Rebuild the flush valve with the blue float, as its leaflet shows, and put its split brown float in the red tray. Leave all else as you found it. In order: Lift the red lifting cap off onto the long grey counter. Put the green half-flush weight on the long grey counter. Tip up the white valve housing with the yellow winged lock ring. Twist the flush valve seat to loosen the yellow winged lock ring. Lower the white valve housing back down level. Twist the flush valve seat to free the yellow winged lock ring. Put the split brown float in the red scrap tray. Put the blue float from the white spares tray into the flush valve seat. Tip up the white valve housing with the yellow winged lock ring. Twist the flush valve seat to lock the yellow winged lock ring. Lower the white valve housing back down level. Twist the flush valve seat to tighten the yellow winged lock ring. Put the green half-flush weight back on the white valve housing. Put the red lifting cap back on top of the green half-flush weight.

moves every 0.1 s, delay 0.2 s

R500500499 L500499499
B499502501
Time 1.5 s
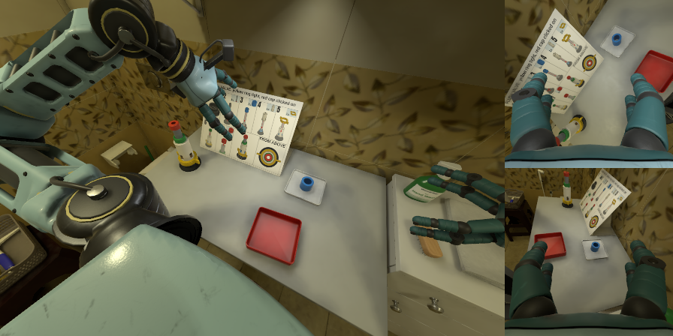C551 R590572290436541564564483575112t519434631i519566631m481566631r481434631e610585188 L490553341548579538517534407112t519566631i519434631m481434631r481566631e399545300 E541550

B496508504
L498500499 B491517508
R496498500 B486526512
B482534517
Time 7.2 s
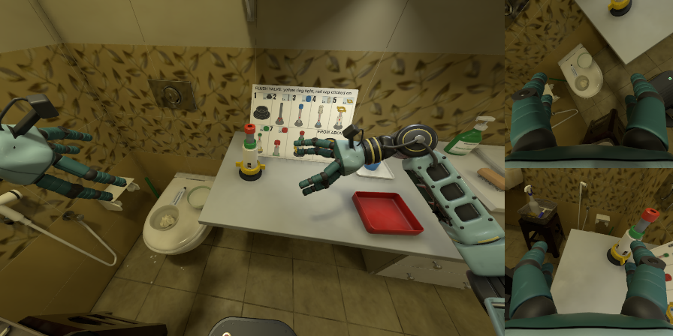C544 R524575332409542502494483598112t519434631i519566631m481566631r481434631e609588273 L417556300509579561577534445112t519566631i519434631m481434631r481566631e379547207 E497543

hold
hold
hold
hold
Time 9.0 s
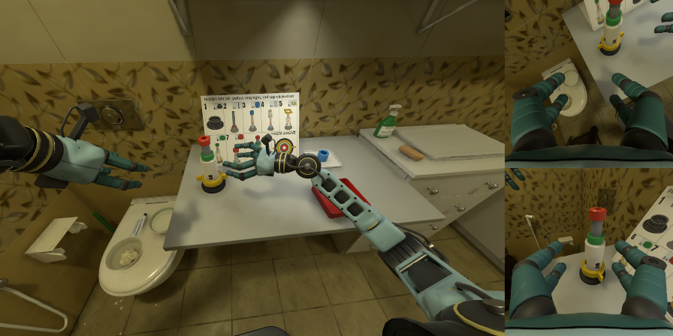C542 R488583355407512536536498593068t519458631i519541631m481541631r481459631e590601284 L436562323509578562593515467062t519539631i519460631m481460631r481540631e380557247 E489541

L550510559502495490500t500501500i500499500m500499500r500501500
R499500500500502501500 L547509557503495491500t500505500
L539508547503496492500
R500499499 L530506535502496494500i500498500m500498500r500502500
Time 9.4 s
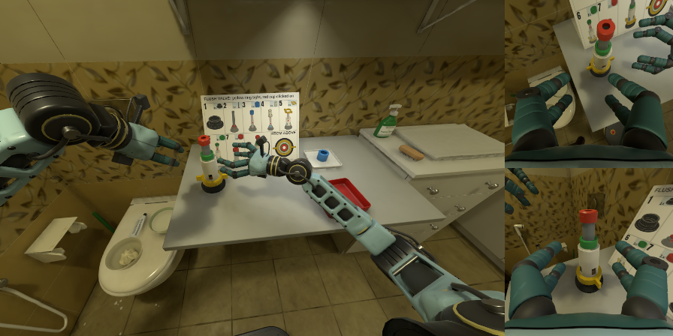C542 R486583357409509541541500591074t519455631i519545631m481545631r481455631e588603284 L451565342514576563596505473056t519536631i519464631m481464631r481536631e391559265 E489541

L519503522
L510501512
hold
hold
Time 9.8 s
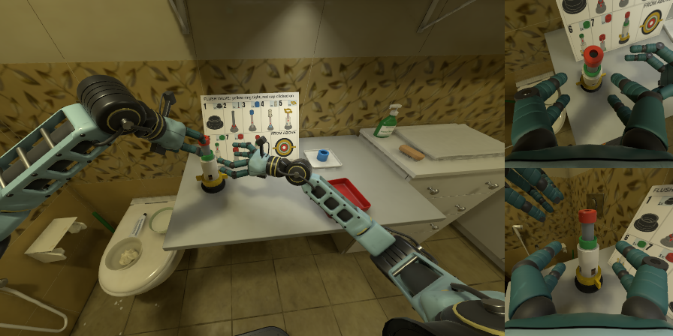C543 R486583357409509542542500591074t519455631i519545631m481545631r481455631e588603284 L459567351516575564597500476060t519538631i519462631m481462631r481538631e398560272 E489541

hold
L500499500
hold
hold
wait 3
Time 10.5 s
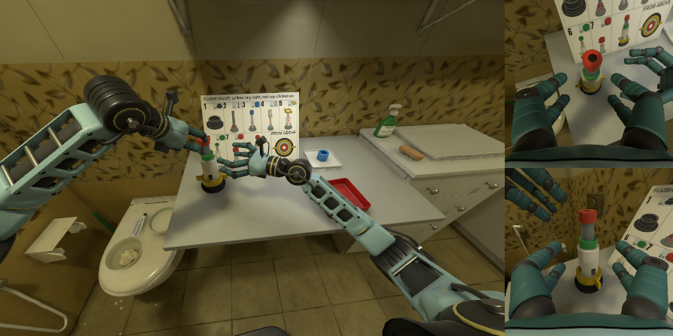C542 R486583357409509542542500591074t519455631i519545631m481545631r481455631e588603284 L459567352516575565597500476060t519538631i519462631m481462631r481538631e398560272 E489541

R500499498 L500499498
R500499497
hold
R500499498 L500499498
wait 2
R491499503 L503501506495500501500
R482499507 L505503513488500502500
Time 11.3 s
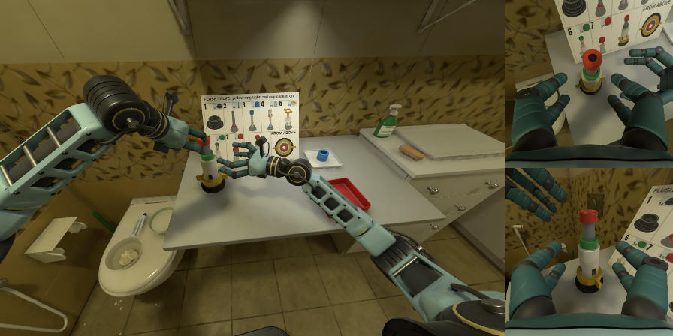C542 R486583357409509542542500591074t519455631i519545631m481545631r481455631e588603284 L459567351516575565597500476060t519538631i519462631m481462631r481538631e398560272 E489541

R472499511 L508505521482500504500
R468500513 L510506526478500505500
R465500513 L511507528476500506500
R465499513 L511506527475500506500
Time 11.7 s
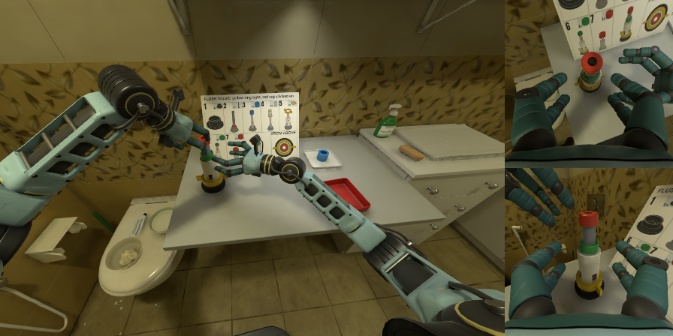C542 R479583360409509541541500591074t519455631i519545631m481545631r481455631e582603287 L461568357513584553597500476060t519538631i519462631m481462631r481538631e406556279 E489541

R469499511 L510506522479500506500
R475499509 L508504516483500505500
R483499506 L505503510490500503500
R490499503 L503501505494500502500
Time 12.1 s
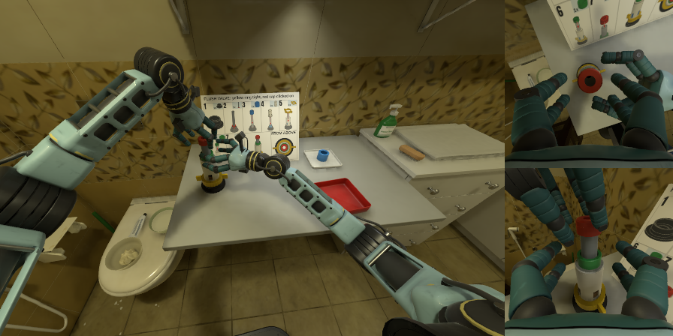C543 R469583364409509541541500591074t519455631i519545631m481545631r481455631e573602291 L464571364508595531597499476060t519538631i519462631m481462631r481538631e423548286 E489541

hold
hold
hold
hold
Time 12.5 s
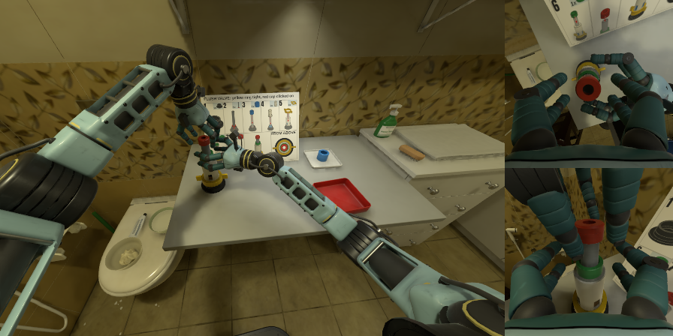C543 R467583365409509541542500591074t519455631i519545631m481545631r481455631e570602293 L465571365507597525597500476060t519538631i519462631m481462631r481538631e429546288 E489541

hold
Rt500506500i500493500m500493500r500507500 L499500499t500494500i500506500m500506500r500494500
Rt500512500i500487500m500487500r500513500 L499500500t500488500i500512500m500512500r500488500
Rt500512500 Lt500488500i500512500m500512500r500488500
Rt500512500i500488500m500488500r500512500 L500500500t500488500i500512500m500512500r500488500
Rt500512500i500488500m500488500r500512500 Lt500488500i500513500m500513500r500487500
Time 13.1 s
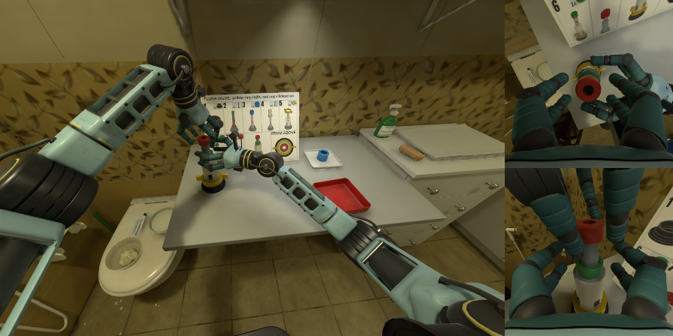C543 R467583365409509542542500591059t519462631i519538631m481538631r481462631e570602293 L465571366506597525597500476046t519530631i519469631m481469631r481531631e429546288 E489541

Rt500512500i500488500m500488500r500512500 Lt500488500i500513500m500513500r500487500
Rt500512500i500488500m500488500r500512500 Lt500497499i500506498m500506498r500494498
Rt500501499i500497499m500496499r500504499 Lt500490496i500517493m500517493r500483493
Rt500506497i500488496m500484495r500516495 Lt500482491i500528485m500529485r500472485
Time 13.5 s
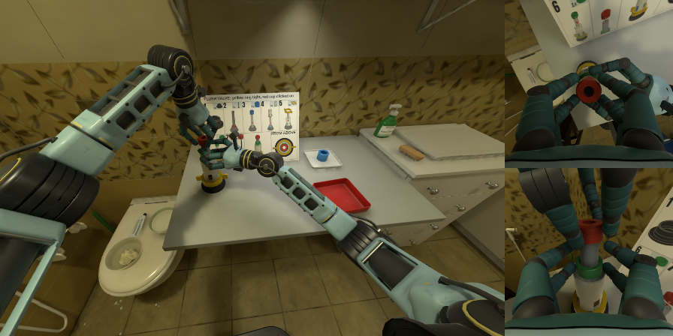C543 R467583365409509542542500591032t519477631i519524631m481527631r481473631e570602292 L465571366506597525597500476018t519517631i519482632m481482632r481518632e429546288 E489541

Rt500514493i500476489m500470487r500530487 Lt500477489i500533481m500535480r500466480
Rt500520490i500468483m500462481r500538481 Lm500533481
Rt500518492i500471485 L500498498m500532480
L500495498t498486493
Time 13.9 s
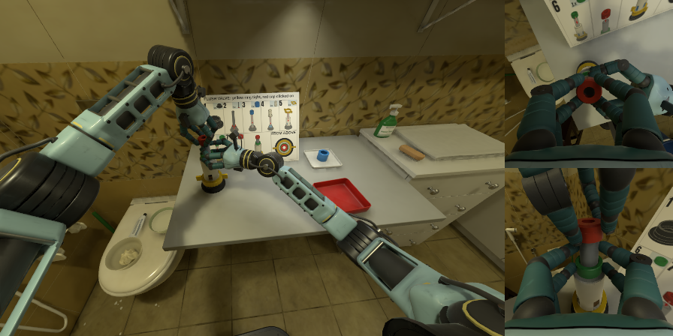C543 R467583365409509542542500591021t519481629i519519630m481526631r481475631e570602292 L465571366506597525597500476006t520511628i519489629m481486630r481515630e430546288 E489541

Rt500516494 L500491498t498488494i500525486m500529484r500470483
L500488498t498493497i500518491m500522489r500477489
L500486498
L500486498
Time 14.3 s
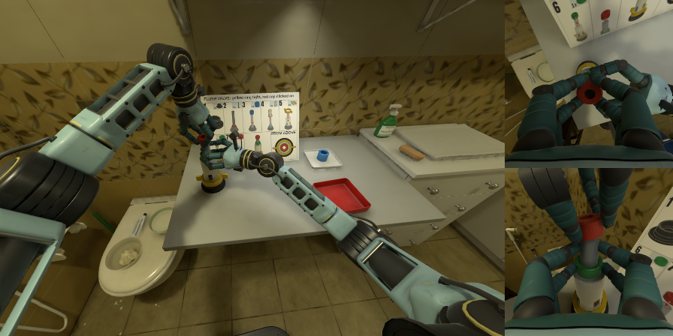C543 R467583365409509542542500591020t519482628i519518629m481525631r481475631e570602292 L465570366506597525597500476003t520509627i519489628m481486630r481515630e430545288 E489541

L500486499
L500489499
hold
L500497498
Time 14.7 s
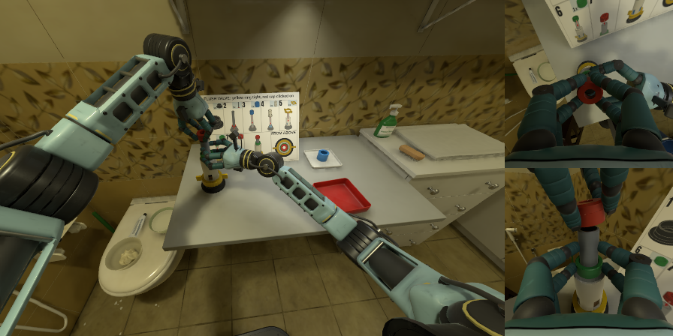C543 R467583365409509542542500591020t519482629i519518629m481525631r481475631e570602292 L465566366506597525597500476004t520510628i519489628m481486630r481516630e432542287 E489541

hold
hold
hold
Rt500508497i500485494m500480493r500520493 L498499487
